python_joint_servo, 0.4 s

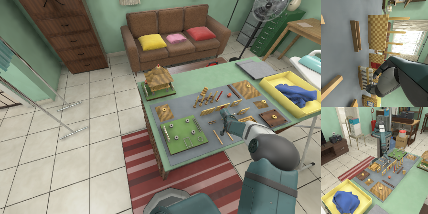R joints -48 63 83 -27 -61, 571 533 50, 76 6 -64, -4 100 4, 11, tips 15 28 124, 15 66 125, 6 43 74. Torso joints 655. Base. Head 72 54. Camera -37 242 803, 18 55 -81, 95 -32 0
arm.servo_j([-0.836, 1.102, 1.447, -0.469, -1.070])
arm.gripper.move(0.011)
arm.move_thumb(0.015, 0.028, 0.124)
arm.move_index(0.015, 0.066, 0.125)
arm.move_middle(0.006, 0.043, 0.074)
torso.move(0.655)
base.move(0.000, 0.000, 0.000)
head.move(1.248, 0.949)

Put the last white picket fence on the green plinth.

arm.servo_j([-0.835, 1.124, 1.436, -0.481, -1.071])
arm.gripper.move(0.012)
arm.move_index(0.016, 0.065, 0.125)
arm.move_middle(0.006, 0.043, 0.075)
